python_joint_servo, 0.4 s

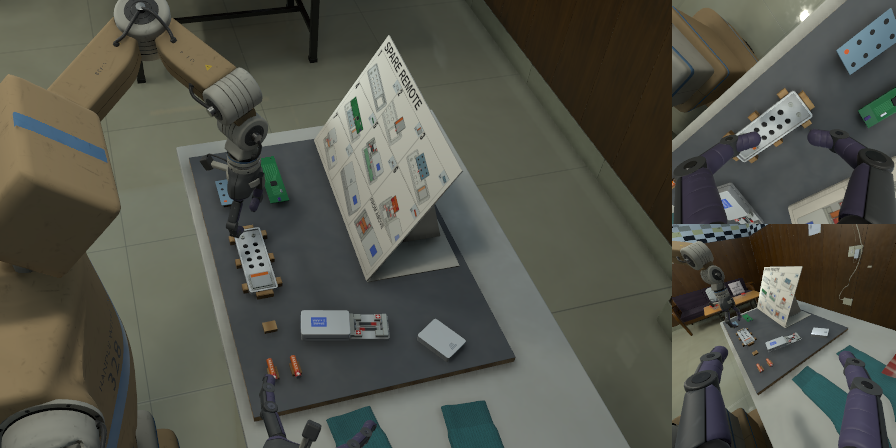R joints 10 68 14 142 -49 10 -167, 358 -195 1061, 49 82 -31, 80 -56 -21, 126, tips 0 -74 146, 0 74 147. L joints 121 46 -121 115 -72 14 30, 364 322 888, 0 -1 -100, 58 82 -1, 48, tips 0 33 131, 0 -32 132. Torso joints 438. Base. Camera 176 -723 2006, 23 65 -73, 96 -28 5
right.servo_j([0.180, 1.185, 0.249, 2.478, -0.851, 0.173, -2.914])
right.gripper.move(0.126)
right.move_thumb(0.000, -0.074, 0.146)
right.move_index(0.000, 0.074, 0.147)
left.servo_j([2.113, 0.804, -2.119, 2.002, -1.260, 0.237, 0.524])
left.gripper.move(0.048)
left.move_thumb(0.000, 0.033, 0.131)
left.move_index(0.000, -0.032, 0.132)
torso.move(0.438)
base.move(0.000, 0.000, 0.000)

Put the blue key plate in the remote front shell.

right.servo_j([0.185, 1.189, 0.248, 2.479, -0.851, 0.173, -2.909])
left.servo_j([2.223, 0.988, -2.286, 1.907, -1.286, 0.242, -0.331])
torso.move(0.437)
